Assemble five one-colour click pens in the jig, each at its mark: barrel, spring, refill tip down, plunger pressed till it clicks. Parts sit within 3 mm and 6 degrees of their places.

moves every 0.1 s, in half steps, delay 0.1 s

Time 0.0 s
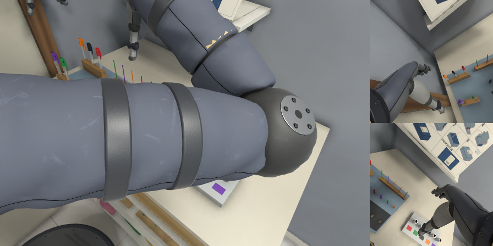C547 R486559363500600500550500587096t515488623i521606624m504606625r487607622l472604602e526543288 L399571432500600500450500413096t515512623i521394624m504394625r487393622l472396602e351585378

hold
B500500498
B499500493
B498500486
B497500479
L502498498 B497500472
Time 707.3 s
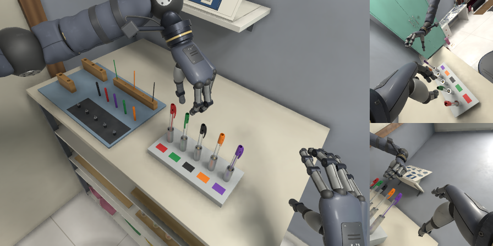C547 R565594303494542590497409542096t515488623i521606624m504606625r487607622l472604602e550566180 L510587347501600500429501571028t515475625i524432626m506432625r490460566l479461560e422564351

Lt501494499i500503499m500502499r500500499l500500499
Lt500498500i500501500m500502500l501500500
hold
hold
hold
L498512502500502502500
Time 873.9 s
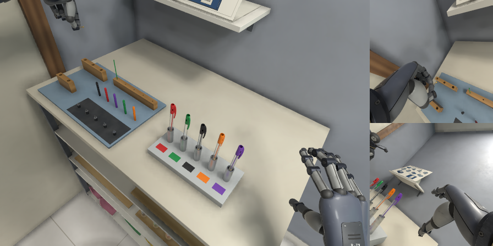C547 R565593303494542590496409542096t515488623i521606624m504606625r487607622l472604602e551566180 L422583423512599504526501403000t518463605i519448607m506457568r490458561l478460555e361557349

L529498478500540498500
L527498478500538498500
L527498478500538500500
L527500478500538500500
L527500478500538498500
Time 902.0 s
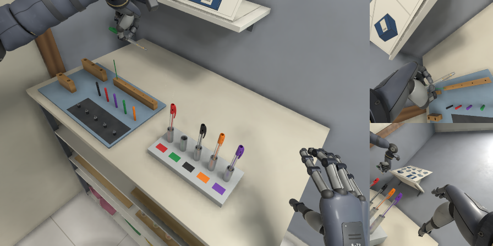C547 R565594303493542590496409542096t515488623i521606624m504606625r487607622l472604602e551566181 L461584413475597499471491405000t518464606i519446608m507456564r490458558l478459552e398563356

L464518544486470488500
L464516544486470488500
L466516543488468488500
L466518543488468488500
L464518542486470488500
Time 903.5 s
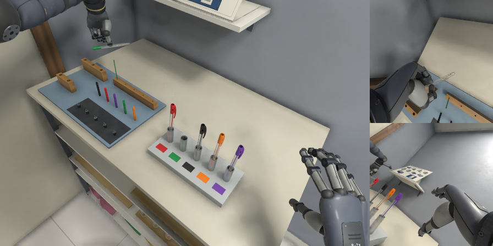C547 R565594303493542590496409542096t515488623i521606624m504606625r487607622l472604602e551566181 L439609440520591463533459415000t518464606i519446608m507456564r490458558l478459552e410551360

L500542498
L500520498
L498508500500500500500
hold
hold
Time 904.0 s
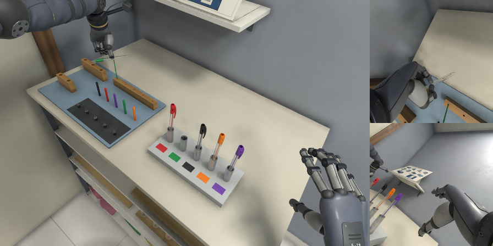C547 R565594303493542590496409542096t515488623i521606624m504606625r487607622l472604602e551566181 L439619440520591464532459415000t518464606i519446608m507456564r490458558l478459552e415548360

L502502500502492498500
L502504500503484493500
L498508498506488485500
L496506499509496476500
L492500497515500463500e413572472
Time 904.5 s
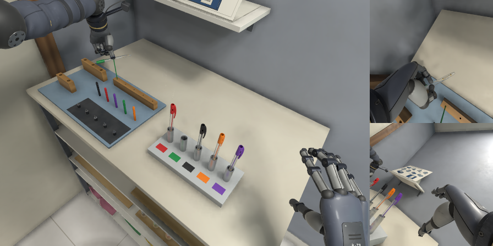C547 R565594303493542590496409542096t515488623i521606624m504606625r487607622l472604602e551566181 L440620440527591468536459416000t518464606i519446608m507456564r490458558l478459552e410555359

L489488496519500451500
L480478491525500436500
L474472488531500425500
L468472487539494423500
L465476485544486425500
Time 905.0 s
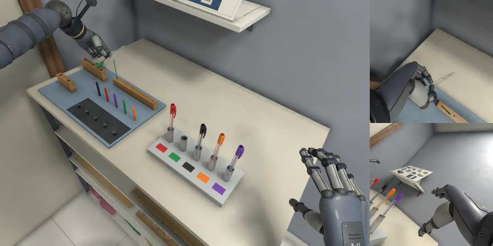C547 R565594303493542590496409542096t515488623i521606624m504606625r487607622l472604602e551566181 L438616439567572484517464408000t518464606i519446608m507456564r490458558l478459552e385575346

L465484483546476427500
L463492483544466431500t501497500i501505497
L467500485536462444500
L476506487526464458500
L489508492513476476500
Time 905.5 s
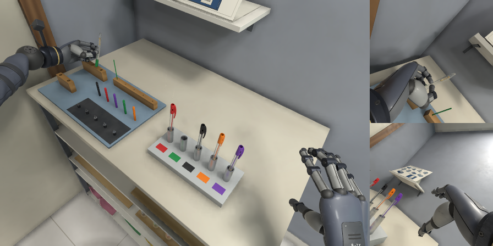C547 R565593303493542590496409542096t515488623i521606624m504606625r487607622l472604602e551566181 L430609436596519522524490403000t518465607i520447608m507456564r490458558l478459552e384596322

L497506496505488491500
hold
L500502500
hold
hold
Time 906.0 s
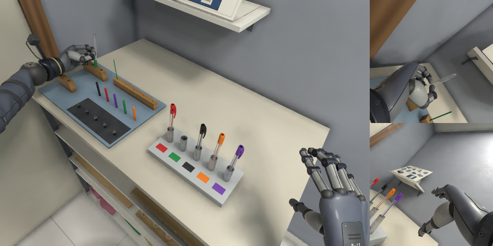C547 R565594303493542590496409542096t515488623i521606624m504606625r487607622l472604602e551566181 L428610435594507534534493406000t518465607i520447608m507456564r490458558l478459552e390599317

hold
hold
hold
hold
L500500500500498498500
hold
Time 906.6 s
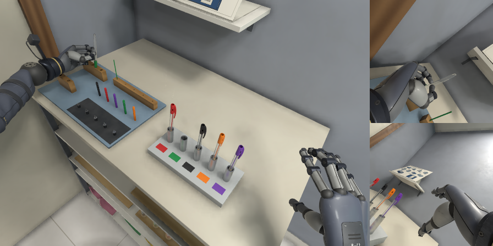C547 R565594303493542590496409542096t515488623i521606624m504606625r487607622l472604602e551566181 L428610436594507534534493406000t518465607i520447608m507456564r490458558l478459552e390599317

L500500500499500496500t501496498i500503498
L498500500
L496500501501500496500
L496498501501500496500
L498500498501500496500
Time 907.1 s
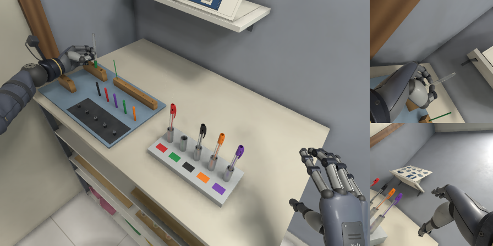C547 R565594303493542590496409542096t515488623i521606624m504606625r487607622l472604602e551566181 L427610436594504534534492406000t518465607i519447608m507456564r490458558l478459552e391599317

hold
L500500500499500496500
L498500500499500496500
L498502500501500496500
L498500498501500496500
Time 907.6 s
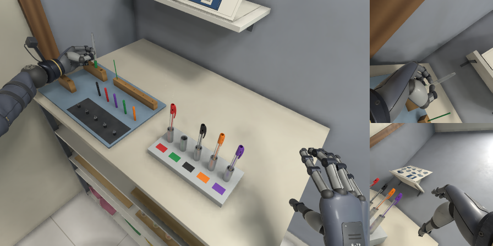C547 R565594303493542590496409542096t515488623i521606624m504606625r487607622l472604602e551566181 L427610435594501534534491406000t518465607i519447608m507456564r490458558l478459552e392599317

hold
L498500498499500496500
hold
L498500500501500496500
L498500500501500496500
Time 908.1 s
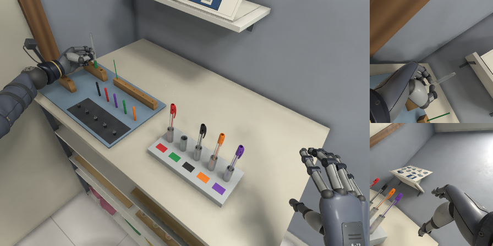C547 R565594303493542590496409542096t515488623i521606624m504606625r487607622l472604602e551566181 L426609435594497534534491406000t518465607i519447608m507456564r490458558l478459552e393599317

L498502500
L498500500499500496500
hold
L498500500501500496500
L498500500501500496500
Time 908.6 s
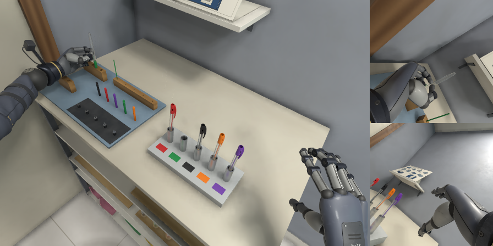C547 R565594303493542590496409542096t515488623i521606624m504606625r487607622l472604602e551566181 L426610435594493534533490406000t518465607i519447608m507456564r490458558l478459552e394599318

L498500500
L498500498500500498500t500496498
L498500498501500496500
L498500498
L500496500500500498500
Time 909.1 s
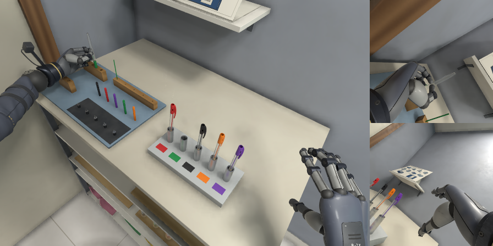C547 R565594303493542590496409542096t515488623i521606624m504606625r487607622l472604602e551566181 L425609435594490534533490406000t518464606i519447608m507456564r490458558l478459552e395599318

L500494500
L500492500
L500490500
L500488500
L498488500
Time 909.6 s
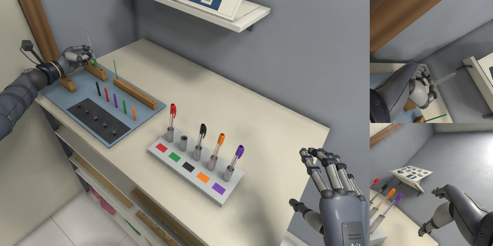C547 R565594303493542590496409542096t515488623i521606624m504606625r487607622l472604602e551566181 L425607435594490534533489406000t518464606i519447608m507456564r490458558l478459552e394599317

L498490500
L500496500
hold
hold
hold
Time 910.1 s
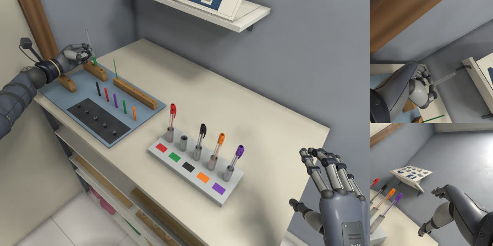C547 R565594303493542590496409542096t515488623i521606624m504606625r487607622l472604602e551566181 L425606435593490534533489406000t518464606i519447608m507456564r490458558l478459552e394599317

hold
hold
hold
hold
hold
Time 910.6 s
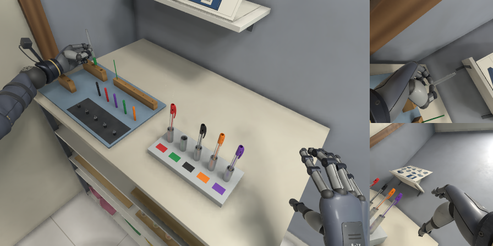C547 R565594303493542590496409542096t515488623i521606624m504606625r487607622l472604602e551566181 L425606435593490534533489406000t518464606i519447608m507456564r490458558l478459552e394599317

hold
hold
hold
hold
hold
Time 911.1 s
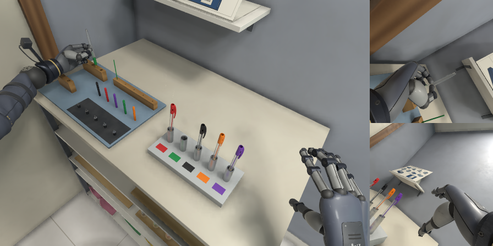C547 R565594303493542590496409542096t515488623i521606624m504606625r487607622l472604602e551566181 L425606435593490534533489406000t518464606i519447608m507456564r490458558l478459552e394599317

L500496500
L500492500
L498490500
L498488500
L500486500
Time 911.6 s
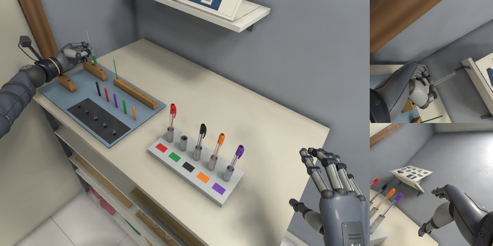C547 R565594303493542590496409542096t515488623i521606624m504606625r487607622l472604602e551566181 L425604435593490534533489406000t518464606i519447608m507456564r490458558l478459552e393600317

L500486500
L500482500
L500478498
L500472498
L500470500
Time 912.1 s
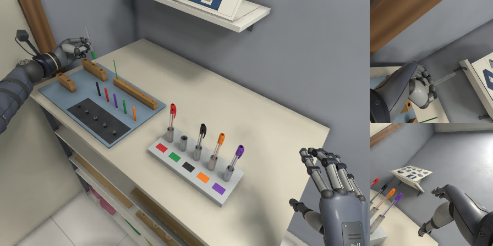C547 R565594303493542590496409542096t515488623i521606624m504606625r487607622l472604602e551566181 L425600435593490534533489406000t518464606i519447608m507456564r490458558l478459552e391600316

L500480500
L500494500
hold
hold
L502498502499500504500
L505496503496500511500
